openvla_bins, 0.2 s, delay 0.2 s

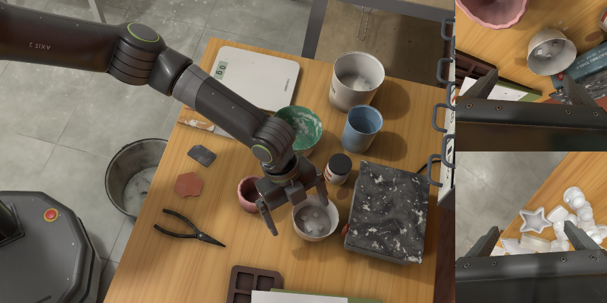R -316 424 721, -1 49 87, 88 -42 24, 110. L 144 128 1010, 32 71 63, 87 -48 11, 110. Camera 1038, 1 -49 -87

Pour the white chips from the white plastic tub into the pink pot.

128 128 128 128 128 128 255 130 138 143 128 127 127 133
